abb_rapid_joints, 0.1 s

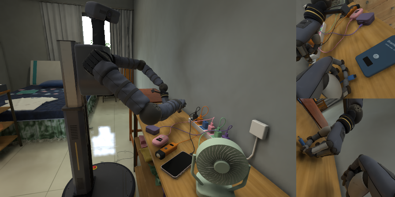R joints 48 31 -72 89 63 -13 -32, 599 19 62, 53 34 -78, 19 84 50, 0, tips 21 44 80, 17 48 124, 6 43 75, -10 40 66, -22 38 60. L joints 84 36 -117 90 114 -31 -37, 492 91 2, -13 2 -99, -26 96 6, 0, tips 18 -37 107, 23 -51 108, 7 -45 63, -10 -43 56, -22 -42 51. Torso joints 680. Base. Camera 182 -942 442, 17 95 -28, 99 -17 3
T_ROB_R: MoveAbsJ [48.3,31.2,-71.6,88.7,63.3,-12.7,-32.4], vmax, fine, tool0;
T_ROB_R: g_MoveTo 0.0;
T_ROB_R: Set_thumb [21.4,44.0,80.2];
T_ROB_R: Set_index [17.2,47.7,124.4];
T_ROB_R: Set_middle [6.5,43.3,74.6];
T_ROB_R: Set_ring [-9.9,40.3,66.3];
T_ROB_R: Set_little [-22.4,38.5,59.7];
T_ROB_L: MoveAbsJ [83.7,35.8,-117.5,90.3,113.9,-31.3,-37.0], vmax, fine, tool0;
T_ROB_L: g_MoveTo 0.0;
T_ROB_L: Set_thumb [17.8,-37.0,106.9];
T_ROB_L: Set_index [22.8,-50.6,107.9];
T_ROB_L: Set_middle [6.8,-44.7,62.9];
T_ROB_L: Set_ring [-10.2,-42.9,55.5];
T_ROB_L: Set_little [-22.2,-41.8,50.6];
Set_torso [680.3];
Set_base [0.0,0.0,0.0];

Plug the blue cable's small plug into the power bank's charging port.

T_ROB_R: Set_thumb [21.4,44.3,80.7];
T_ROB_R: Set_index [16.7,47.6,124.3];
T_ROB_R: Set_middle [6.6,43.2,74.5];
T_ROB_R: Set_ring [-10.1,40.2,67.2];
T_ROB_R: Set_little [-22.2,38.6,60.0];
T_ROB_L: MoveAbsJ [86.8,34.6,-121.5,92.1,109.2,-28.5,-29.8], vmax, fine, tool0;
T_ROB_L: g_MoveTo 0.3;
T_ROB_L: Set_thumb [18.7,-44.7,102.6];
T_ROB_L: Set_index [21.1,-44.1,103.5];
T_ROB_L: Set_middle [6.7,-44.8,63.6];
T_ROB_L: Set_ring [-10.6,-42.3,56.0];
T_ROB_L: Set_little [-21.9,-41.7,50.5];
